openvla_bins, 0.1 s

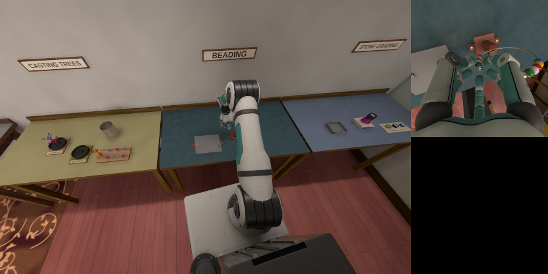R 183 -92 1109, 29 53 80, 52 62 -59, 32, tips 0 -24 146, 23 -7 146, 14 19 146, -14 19 146, -22 -7 146. Camera 1799, 0 -58 -81

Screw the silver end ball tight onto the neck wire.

125 122 118 128 128 128 84 128 125 128 131 127 128 130 130 128 126 130 128 125 127 128
